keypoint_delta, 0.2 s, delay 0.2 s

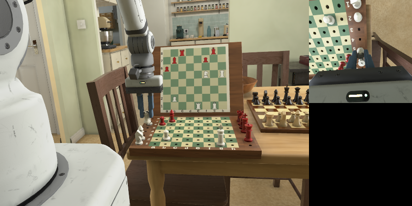R -42 251 770, 0 100 -1, -99 0 17, 19. Base. Camera 1075, -2 27 96, 100 7 0

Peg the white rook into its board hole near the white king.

R543475455481499503519499496
